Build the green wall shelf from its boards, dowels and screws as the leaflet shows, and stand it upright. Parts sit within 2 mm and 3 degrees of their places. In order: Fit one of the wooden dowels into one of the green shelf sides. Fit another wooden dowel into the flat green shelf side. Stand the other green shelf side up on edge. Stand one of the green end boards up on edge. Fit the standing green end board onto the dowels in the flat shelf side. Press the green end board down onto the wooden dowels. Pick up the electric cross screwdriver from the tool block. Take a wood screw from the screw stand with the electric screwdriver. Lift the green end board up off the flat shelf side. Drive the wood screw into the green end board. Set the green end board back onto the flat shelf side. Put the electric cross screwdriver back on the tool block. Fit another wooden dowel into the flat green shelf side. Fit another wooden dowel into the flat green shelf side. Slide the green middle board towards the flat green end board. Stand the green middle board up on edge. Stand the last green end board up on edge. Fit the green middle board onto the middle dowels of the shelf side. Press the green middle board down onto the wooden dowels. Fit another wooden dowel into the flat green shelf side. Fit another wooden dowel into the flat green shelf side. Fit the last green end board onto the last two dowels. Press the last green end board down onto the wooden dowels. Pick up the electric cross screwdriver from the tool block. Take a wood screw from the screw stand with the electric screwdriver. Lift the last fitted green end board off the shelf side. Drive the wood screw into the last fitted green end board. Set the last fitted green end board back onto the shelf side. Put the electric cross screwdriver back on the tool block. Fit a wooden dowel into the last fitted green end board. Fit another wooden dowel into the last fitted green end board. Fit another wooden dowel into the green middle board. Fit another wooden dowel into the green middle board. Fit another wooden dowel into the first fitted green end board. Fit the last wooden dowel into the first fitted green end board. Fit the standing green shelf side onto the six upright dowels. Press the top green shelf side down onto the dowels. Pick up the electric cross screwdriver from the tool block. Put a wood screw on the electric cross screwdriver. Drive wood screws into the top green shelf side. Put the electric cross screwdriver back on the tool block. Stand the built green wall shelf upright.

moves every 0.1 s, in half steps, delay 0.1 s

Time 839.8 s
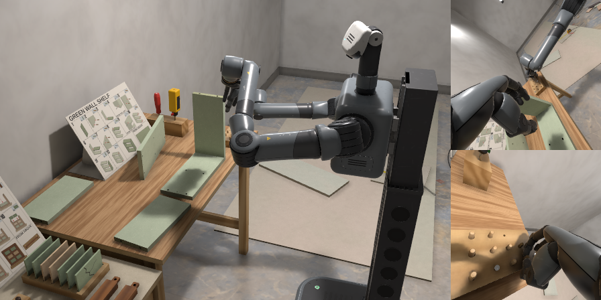C529 R523764775500600500459500591000t516537607i525555609m506545564r487542557e620717727 L506689681475597508472500404044t516483624i526423624m506423624r485423621e514679574

R500482500t504513494i499488492 L500458500
R500478500i499487492 L502452500
R500478498 L502458500
R500470498t504513493 L500474500
R500462498
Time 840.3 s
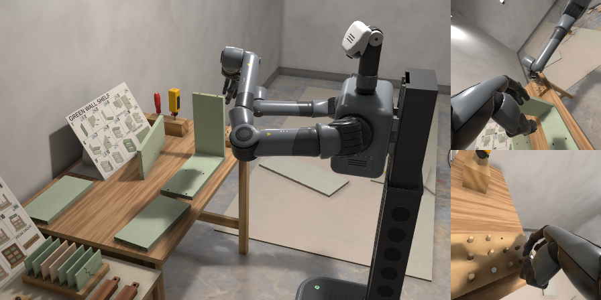C529 R523759775500600500459500591000t516537607i525554609m506545564r486543557e621715729 L506679681475597508472500404044t516483624i526423624m506423624r485423621e514673576

R500450500500498498500
R500440498500494498500 L500500498
R501432490500490500500
R501432478500488500500
R499458448500486500500e512490507
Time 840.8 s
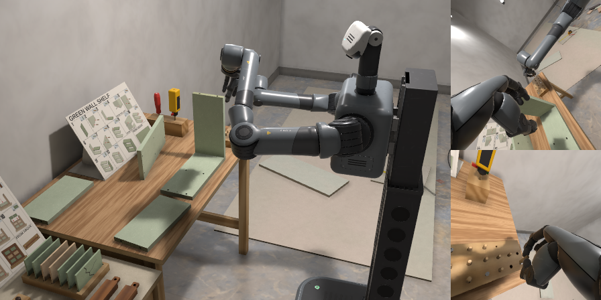C529 R522744774500600500454500589000t516537607i525554609m506545564r486543557e621711731 L506679681475597507472500404044t516483624i526423624m506423624r485423621e514673576

R497490418500486500500e514504499
R496508402500486498500
R496514396498486498500
R497518392498486500500
R497518392500484500500
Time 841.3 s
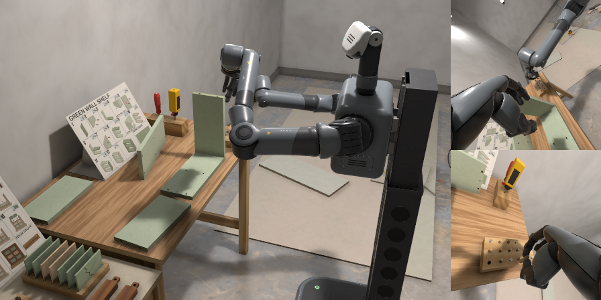C529 R521742750500600500443500582000t516537607i525554609m506545564r486543557e624715729 L506679681475597507472500404044t516483624i526423624m506423624r485423621e514673576

R497518394500484500500
R497518394498486500500e493516486
R497518394498486500500
R497518394500484500500
R497518392500484498500
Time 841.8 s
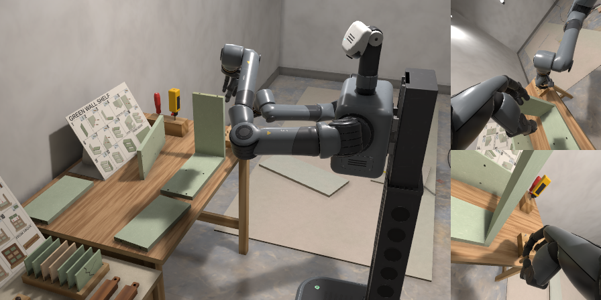C529 R520747721500600500432500573000t516537607i525554609m506545564r486543557e622721724 L506679681475597507472500404044t516483624i526423624m506423624r485423621e514673576

R495516393500486498500
R492516397498486500500
R490516403498484500500e469516478 L500500500
R483516415500484500500e463510480
R472514426500486500500e457510477
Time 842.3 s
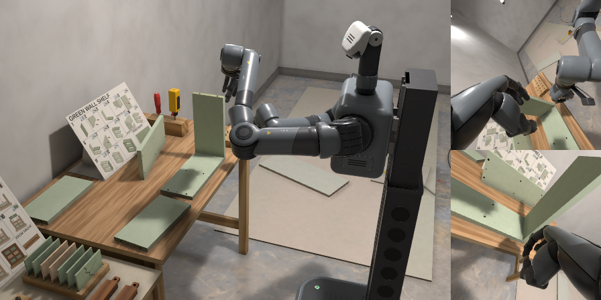C529 R517751694500600501422500563000t516537607i525554609m506545564r486543557e613726718 L506679681475597507472500404044t516483624i526423624m506423624r485423621e514673576

R462512440498486500500e455508477
R453510453498486500500e453502481
R442508468498486500500
R433504480500484500500
R424502495500484500500
